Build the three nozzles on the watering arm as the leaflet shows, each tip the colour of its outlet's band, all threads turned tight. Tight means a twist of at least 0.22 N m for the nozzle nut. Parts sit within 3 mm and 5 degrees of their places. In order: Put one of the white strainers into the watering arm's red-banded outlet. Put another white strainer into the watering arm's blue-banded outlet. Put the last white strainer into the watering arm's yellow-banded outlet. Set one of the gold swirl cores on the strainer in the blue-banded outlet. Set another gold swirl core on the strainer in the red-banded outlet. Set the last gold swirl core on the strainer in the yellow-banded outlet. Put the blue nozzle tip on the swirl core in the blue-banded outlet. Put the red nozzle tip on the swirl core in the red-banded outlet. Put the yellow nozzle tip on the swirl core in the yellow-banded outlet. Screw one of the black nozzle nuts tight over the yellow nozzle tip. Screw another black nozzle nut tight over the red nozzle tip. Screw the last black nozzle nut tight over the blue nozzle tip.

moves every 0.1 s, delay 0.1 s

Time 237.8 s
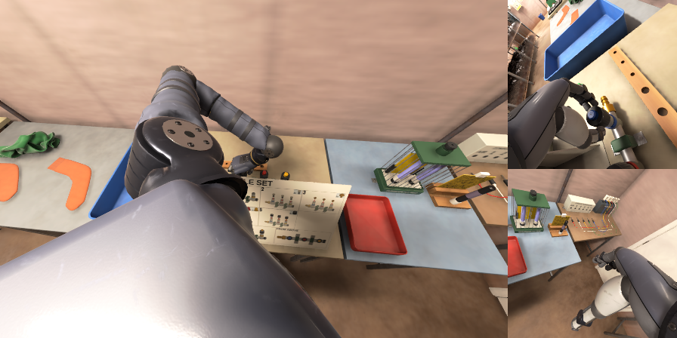C557 R638543221500600500583500556096t515488623i521606624m504606625r487607622l472604602e581502136 L489647343500600501599500512036t516479624i523428625m506427625r490458556l478459551e449562361 E557558

L499500501499449500500t499500500i501500500r500501506l501502505
L499500501499449499500l500501504
L500500500500449499500r500500504l500500503
L500500499500450500500m501500500l500500502
L500500500500450500500r500500502
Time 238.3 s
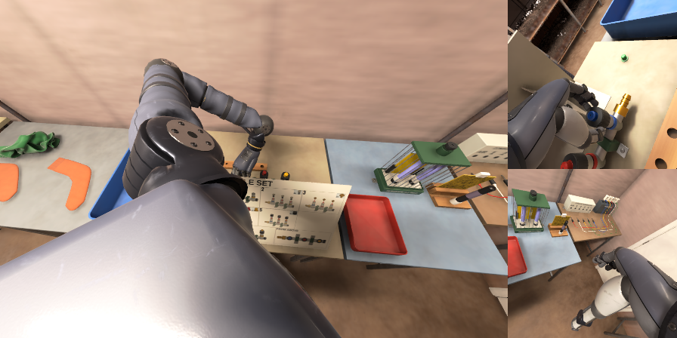C558 R638543221500600500583500556096t515488623i521606624m504606625r487607622l472604602e581502135 L489647343500600500548500588037t515479624i524428625m506427625r491460563l478461556e440556359 E557558

L500499500500449500500r500500502l500500502
L499500500500449499500
L499500500500450499500r500500502l500500502
L498500500500450499500
L499500499500449499500l501500501
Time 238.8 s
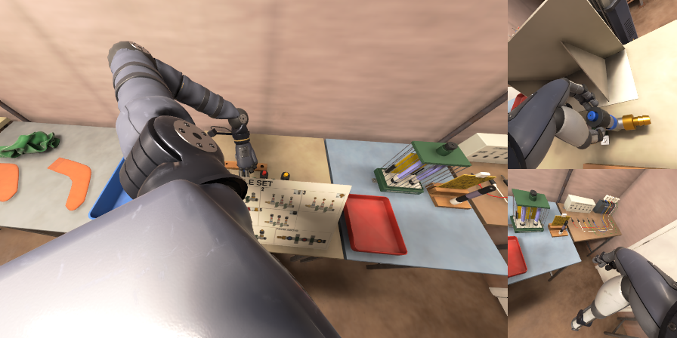C558 R638543221500600500583500556096t515488623i521606624m504606625r487607622l472604602e581502135 L489647343500600500465500594037t515479624i524428625m507427625r491460565l478461558e430546355 E557558

L499500499500449500500e480477486
L499500499500450500500
L500500499501453499500
L498500499501471500500
L499500499500490500500
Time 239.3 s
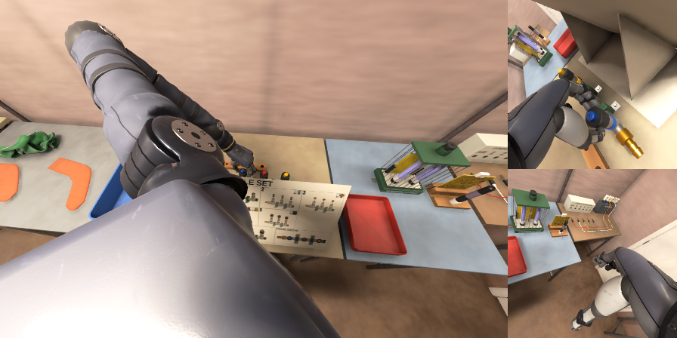C558 R638543221500600500583500556096t515488623i521606624m504606625r487607622l472604602e581502135 L489647343500600500405500531037t515479624i524428625m507427625r491460566l479461559e421536348 E557558

hold
hold
hold
hold
Lt500495500i500504500m500505500
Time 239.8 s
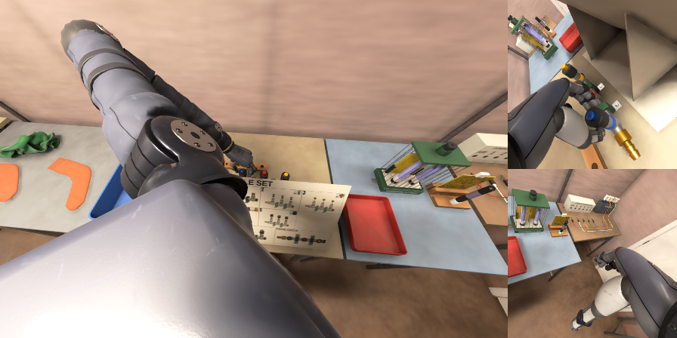C558 R638543221500600500583500556096t515488623i521606624m504606625r487607622l472604602e581502135 L488647343500600500404500528037t515479624i524428625m507427625r491460566l479461559e421535347 E557558

hold
L501500500500501500500i500504500m500505500
L501500500500504500500t500499500i499500500m500501499
L501500500500522500500t501492498i499502499m499504498r500500499
L501500500500541500500t501485497i499505499m499506498r500500497l500500497
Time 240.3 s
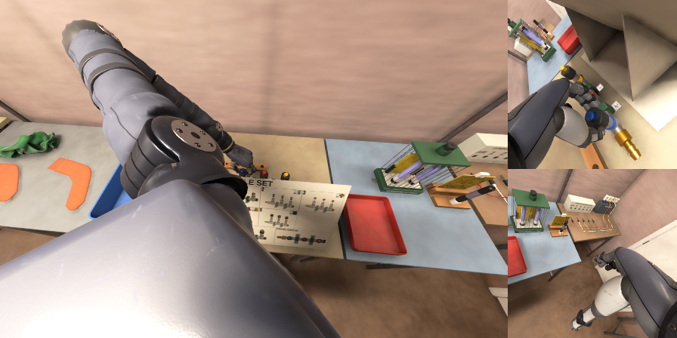C558 R638543221500600500583500556096t515488623i521606624m504606625r487607622l472604602e581502135 L489647343500600500406500534032t515478625i524431625m507431625r491460566l479461559e421535348 E557558

L500500500500549500500t500481496i499507499m500508498
L501500500500551500500m500507498r499500497
L501500500500552500500t499482495i500507498m500508497r499500497l501499498
L501500500500552500500l501499498
L501500499500552500500r500500497l500499498
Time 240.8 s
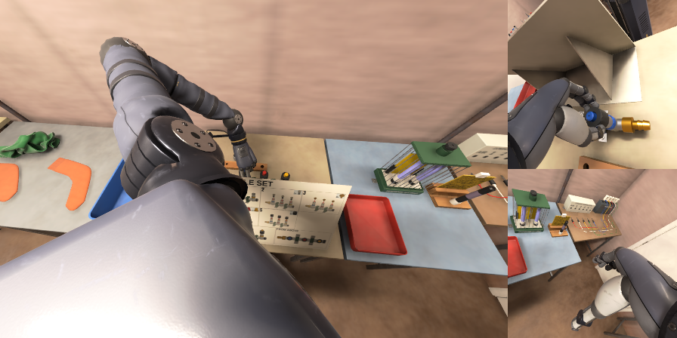C558 R638543221500600500583500556096t515488623i521606624m504606625r487607622l472604602e581502135 L488647343500600500470500595028t517476624i524433625m506432625r490460561l479460555e428544353 E557558

L502500499500551500500l500500498
L502500499500551501500t498483496m500507498r500499497l500500498
L501500499500552501500
L501500499500552500500r500499498l500499498e525516508
L501500499500552500500
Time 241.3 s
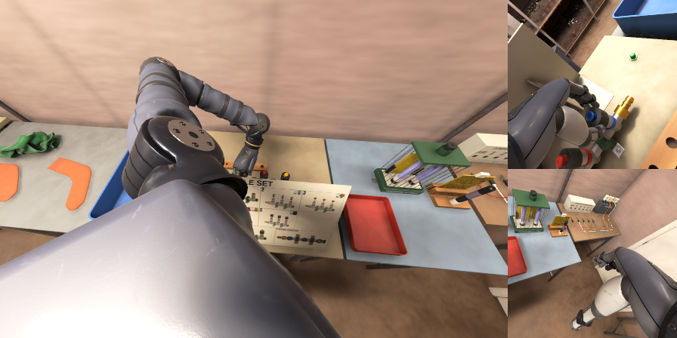C558 R638543221500600500583500556096t515488623i521606624m504606625r487607622l472604602e581502135 L488647343500600500560500580029t516476624i524433625m506432625r490459558l478459552e440556359 E557558

L501500499500552500500
L501500498500552500500r500499499
L501500498500552500500
L501500498500548501500
L501500498500531501500
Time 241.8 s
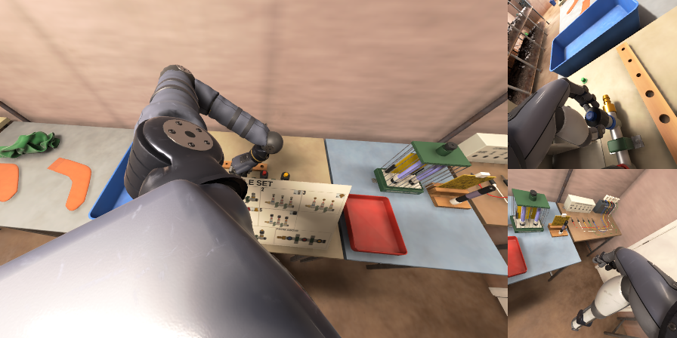C558 R638543221500600500583500556096t515488623i521606624m504606625r487607622l472604602e581502135 L489647344500600500600500499028t516475624i524432625m506432625r490458556l478459551e449562361 E557558

Lt497483495r500499500
hold
hold
Lt499492498i499504499m500504499
Lt501500500i500499500m500501500
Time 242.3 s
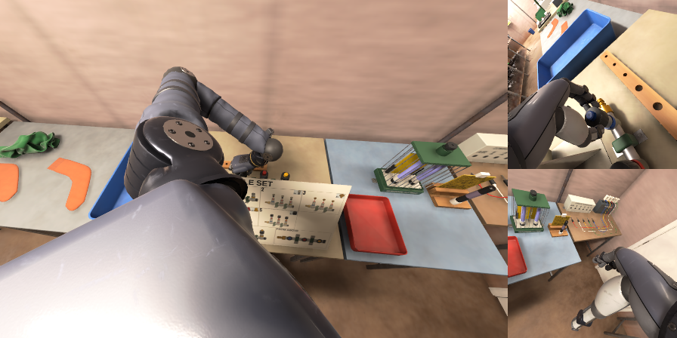C558 R638543221500600500583500556096t515488623i521606624m504606625r487607622l472604602e581502135 L489647344499600500598501481029t515475624i524432625m506431625r490457556l478459551e450563361 E557558

Lt501502500i500498500m500499500r500501500
L500500498500496499500t500502500i500497500m500498500
L500500499500478499500t500502500m500497500
L500500500500459500500t500502500
L500500500500451500500
L500500500500449500500r500502502l501502502
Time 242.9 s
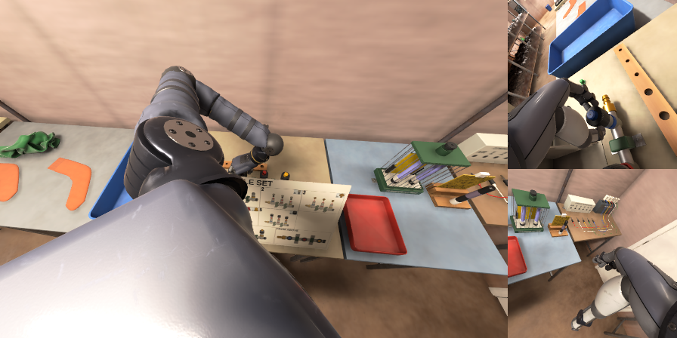C558 R638543221500600500583500556096t515488623i521606624m504606625r487607622l472604602e581502135 L489647343500600500599500512035t516479624i524429625m506428626r490458556l478459551e449562361 E557558

L499500500500449500500r500502503
L499499500500450500500t499500500i500499500r500501506l500501505
L499499500499450499500r500500504
L500500500500449499500r500501503l500500503
L500500500500449500500r500500502
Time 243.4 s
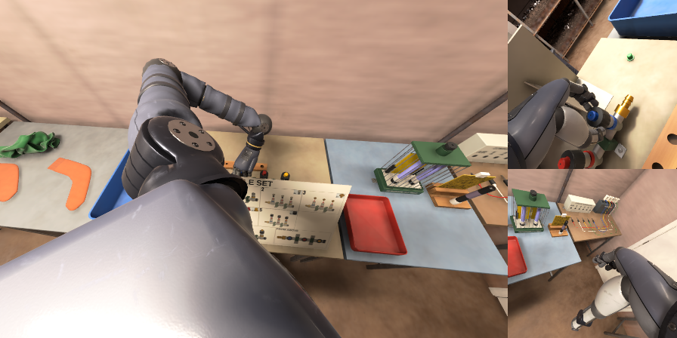C558 R638543221500600500583500556096t515488623i521606624m504606625r487607622l472604602e581502135 L489647343500600500548500588037t515479624i524428625m506427626r490460562l478460556e440556359 E557558

L499500500500450499500r500500502l500500502
L499500500500450499500
L499500500500450499500r500500502
L499500499500449499500l501500501
L499500499500449500500e480478486
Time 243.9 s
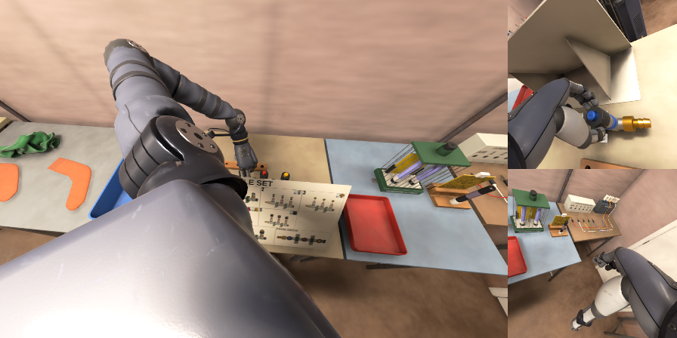C558 R638543221500600500583500556096t515488623i521606624m504606625r487607622l472604602e581502135 L489647344500600500448500586037t515479624i524428625m506427626r491460565l478460558e427541352 E557558

L500500499500450500500
L500500499500453499500l500500501
L498500499500471500500
L499500499501490500500
L500500499
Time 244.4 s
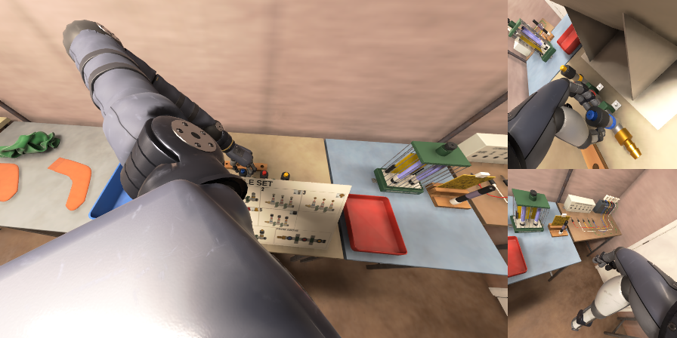C558 R638543221500600500583500556096t515488623i521606624m504606625r487607622l472604602e581502136 L489647344500600500404500529037t515479624i524428625m506427626r491460566l479461559e421535348 E557558

hold
hold
hold
L500500499t500495500i499504500m500506499
hold
L501501499500501500500t500495500m500506500
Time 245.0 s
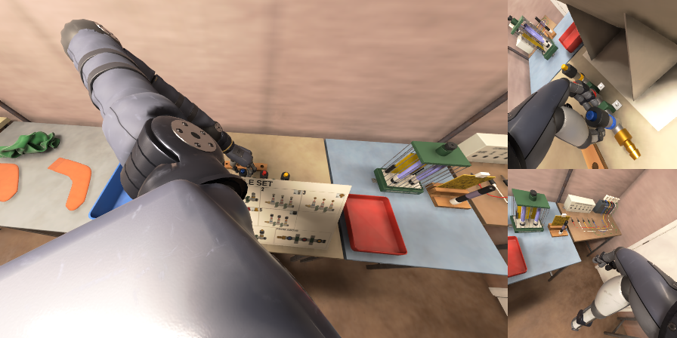C558 R638543221500600500583500556096t515488623i521606624m504606625r487607622l472604602e581502135 L489647343500600500404500528035t515478624i524428625m506428626r491460566l479461560e421535347 E557558

L500501500500505500500t500501500i500504500m501500500
L500500500500522500500t500496499i500500501m500501499
L500500499500540500500t501489497i500502499m500504498r499499498l500500498
L500501500499549500500t501482495i499505498m499508497r500500497
L501500501499551500500t500482495i499506498r500500497l501500497
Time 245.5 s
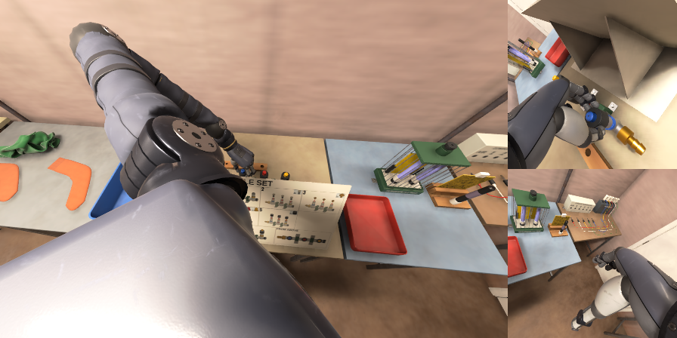C558 R638543221500600500583500556096t515488623i521606624m504606625r487607622l472604602e581502136 L489647343500600501418500557031t516477624i523432625m506431625r490460565l479461559e423537350 E557558

L502500500500551500500t499483496m500508498r500500497
L502500499500551500500r500500497l501499498
L502500499500552500500t498484496r500500497l500500498
L502500499500552500500r500500497l500500498
L502500499500551500500
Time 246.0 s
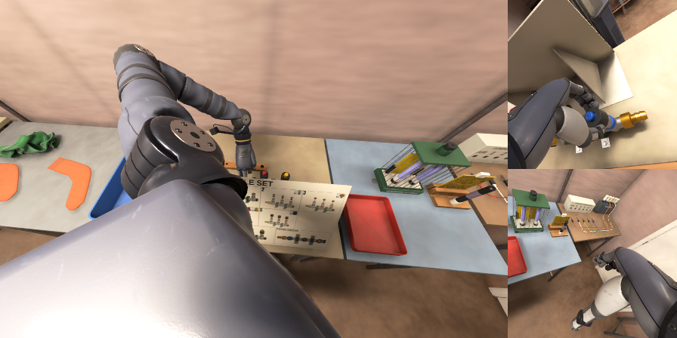C558 R638543221500600500583500556096t515488623i521606624m504606625r487607622l472604602e581502135 L488648343500600500498500600029t517476624i523433625m506432625r490460560l479460555e433549356 E557558

L502500499500551500500t497483496r500499498l500499498e527517510
L502500498500552500500
L502500498500552500500
L502500497500552501500m500508497r499499499l500499498
L502500497500552500500
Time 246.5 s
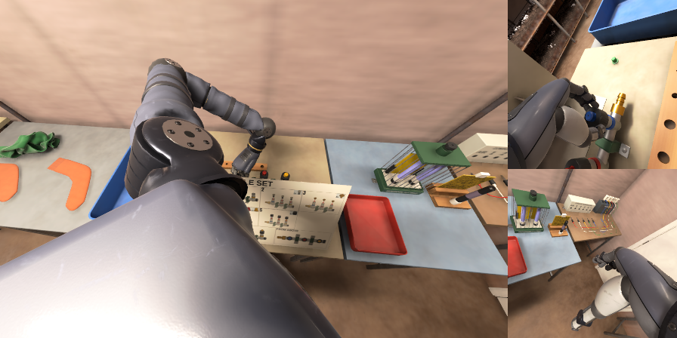C558 R638543221500600500583500556096t515488623i521606624m504606625r487607622l472604602e581502135 L488648344500600500585500552029t517476624i523432625m506432625r490459558l479459553e447560361 E557558

L501500497500552500500
L501500497500548500500t496484496m500509497r500499499
L500500497500530500500
L500500497500511500500
hold
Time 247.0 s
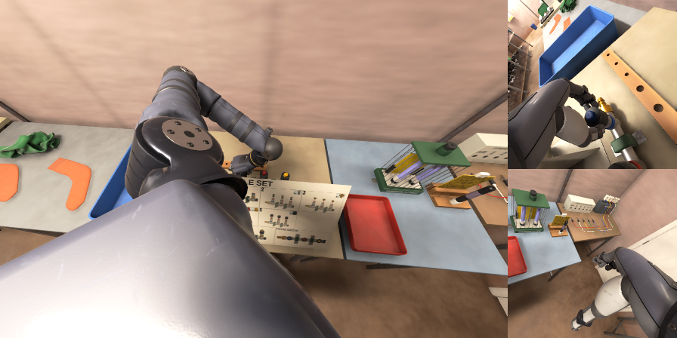C558 R638543221500600500583500556096t515488623i521606624m504606625r487607622l472604602e581502135 L489648344500600500598500481029t516475624i523432625m507431625r490458556l478458551e450562361 E557558

hold
Lt498492498i500503499m500505498
Lt501500500i500500501m500501500
Lt500502500i500498500m500499500
L500500497499496500500t500503500i500497500m500497500
L500500498500478500500
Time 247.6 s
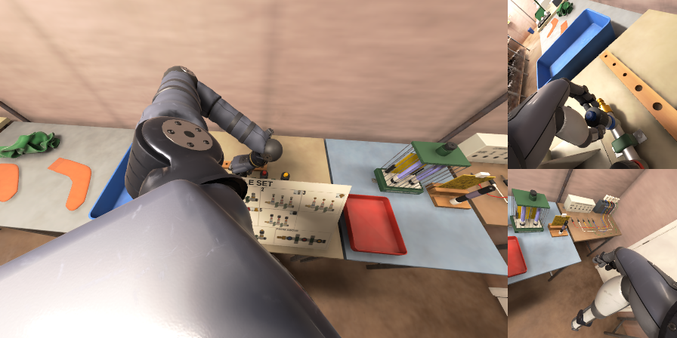C558 R638543221500600500583500556096t515488623i521606624m504606625r487607622l472604602e581502135 L489648344500600500598500481032t517477624i524431625m507430625r490458556l478458551e450562361 E557558

L500500499500460500500
L500500500500451500500r500500501l500500501
L500500500500449499500t499500500r500500503l500501504
L500500500500449499500i500499500r500501503l500501503
L499499500499449500500r500502507l501502505
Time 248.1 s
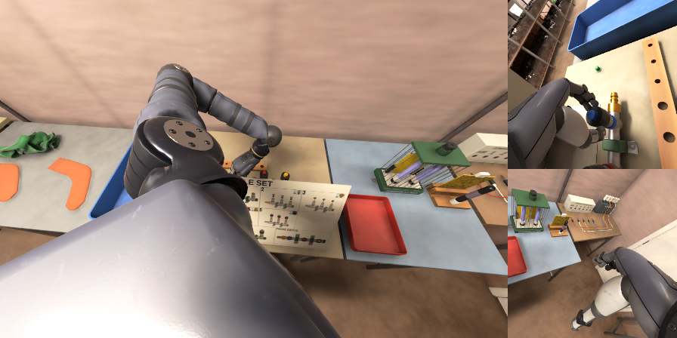C558 R638543221500600500583500556096t515488623i521606624m504606625r487607622l472604602e581502135 L489648343500600501588500548036t516479624i524429625m507427625r490458557l478459552e447560361 E557558

L499499500499449500500l500500503
L500500500500450499500l500500503
L500500500500450499500r500500502
L499500500500449499500
L499500500500449500500
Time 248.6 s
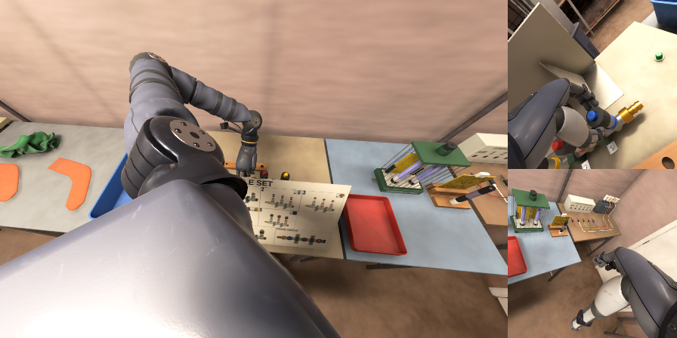C558 R638543221500600500583500556096t515488623i521606624m504606625r487607622l472604602e581502135 L489648343500600500512500599037t515479624i524428625m507427625r490460565l478460558e435552357 E557558

L499500499500450500500l501501501
L499500499500450499500
L499500499501450499500e480477486
L499500499501449500500
L500500499500453499500
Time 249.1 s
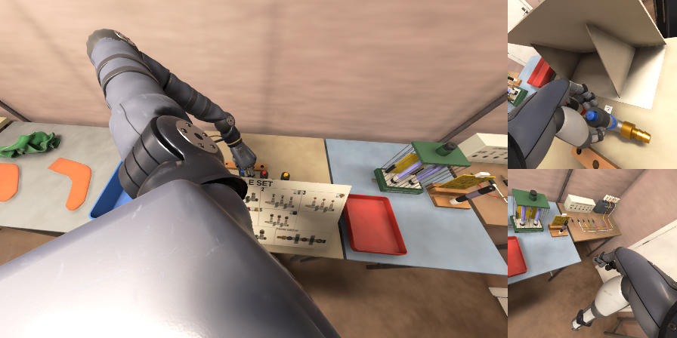C558 R638543221500600500583500556096t515488623i521606624m504606625r487607622l472604602e581502135 L489648344499600500426500568037t515479624i524428625m507427625r490460565l479461559e425539351 E557558

L498500499500471500500
L499500499501490500500
Lr500500501l500500501
hold
hold
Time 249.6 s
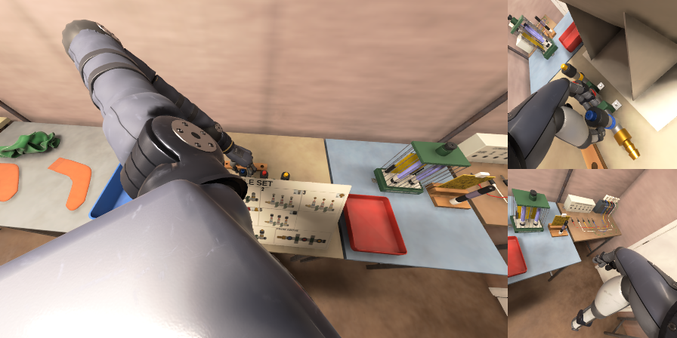C558 R638543221500600500583500556096t515488623i521606624m504606625r487607622l472604602e581502135 L488648344500600500404500528037t515479624i524428625m507427625r490460566l479461559e421535348 E557558

hold
Lt500495500i500504500m500505500
hold
Li500504500m500505500
L501500500499504500500t500499500m500501500
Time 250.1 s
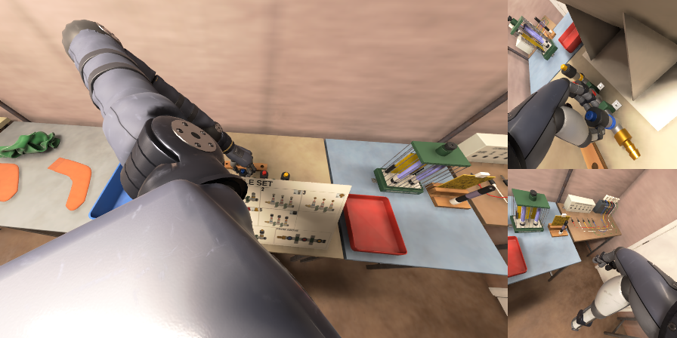C558 R638543221500600500583500556096t515488623i521606624m504606625r487607622l472604602e581502135 L489648343500600501404500529031t515477625i524431625m507430626r490460566l479461560e421535348 E557558

L501500499499522500500t500493499m500503499r500500499l500500499
L501500499500541500500t501486497i499504499m499506498r500500497l501500497
L500501500500549500500t501481495i499506498m499508497
L501501500500551500500r500500497l501499497
L501500500500552500500t500482495i499507498m500509497r500500497
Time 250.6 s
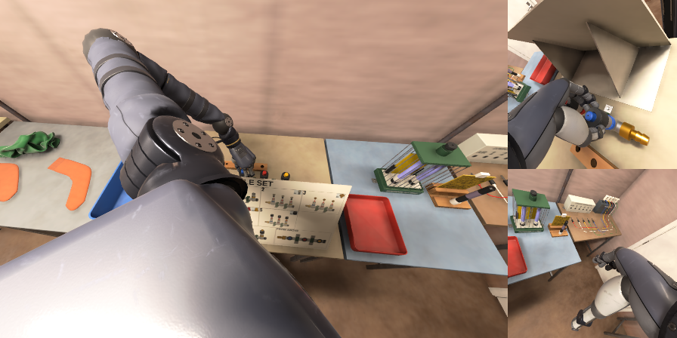C558 R638543221500600500583500556096t515488623i521606624m504606625r487607622l472604602e581502135 L489648343500600500436500577029t516476624i524432625m506432625r490460564l479461557e425539351 E557558

L501500499500552500500i499507499r500500497l500500498
L501500499500551500500t498482496r500500497l500500498
L501500499500551501500r500500497l500500498
L502500499500552501500e526521511
L502500499500552500500t498482495r500499498l500499498
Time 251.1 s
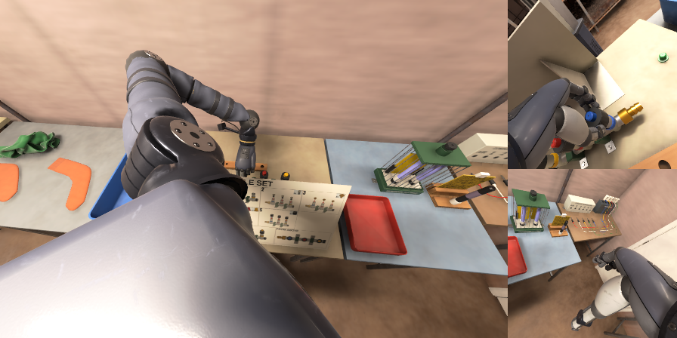C558 R638543221500600500583500556096t515488623i521606624m504606625r487607622l472604602e581502135 L488648343500600500535500594029t516476625i523433625m506432625r490460559l479460553e438554358 E557558

L502500499500552500500
L502500498500552501500
L501500498500552501500m500508497r499499499l500499499
L501500498500552500500e518509504
L501500498500552500500
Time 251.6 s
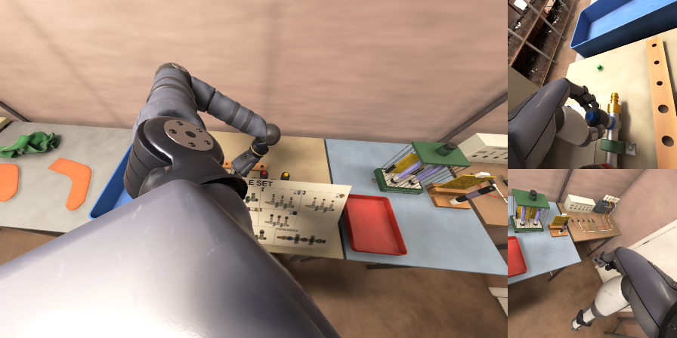C558 R638543221500600500583500556096t515488623i521606624m504606625r487607622l472604602e581502135 L488648344500600500594500535028t516476624i524432625m506432625r490459557l478458551e447560361 E557558

L501500498500548500500t497482495r500499499
L501500498500530500500
L500500497500512500500
L500500497
hold
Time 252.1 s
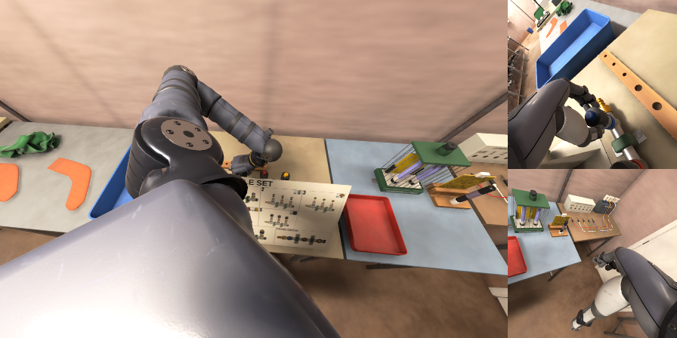C558 R638543221500600500583500556096t515488623i521606624m504606625r487607622l472604602e581502135 L489648344500600501598500480028t515475624i524432625m506431625r490458556l478458551e451562361 E557558

Lt498487497i499506499m500507498r500499499
Lt499496499i500502499m500502499r500499500
L500500498499499500500t500501500i500499500m500499500r500501500
Lt500502500i500498500m500498500r500501500
L500500498500496500500t500503500i500497500m500497500
L500500498500477500500
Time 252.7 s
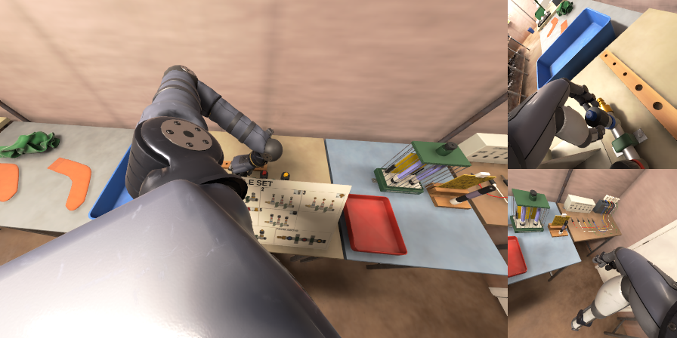C558 R638543221500600500583500556096t515488623i521606624m504606625r487607622l472604602e581502135 L489648344500600500598500481033t515477624i524430625m506429626r490458556l478458551e451562361 E557558

L500500499500457500500i500498500
L500500500500448500500t500501500
L500500501500447500500r500501502l500501502
L499500501500446499500r500501506l501502503
L499499500500446499500l501502506
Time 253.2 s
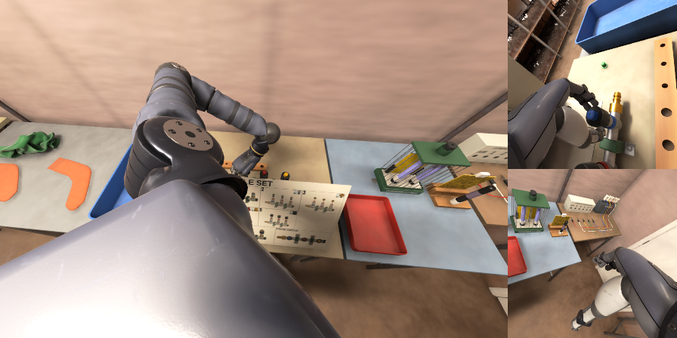C558 R638543221500600500583500556096t515488623i521606624m504606625r487607622l472604602e581502135 L489648343499600501581500559037t515479624i524427625m506427625r490459557l478459552e447560361 E557558

L500499500499447499500
L500500500499447499500r500500502l500500503
L499500500500446500500r500500502l500500502
L499500500500446500500r500500502
L500500500500447499500r500500502
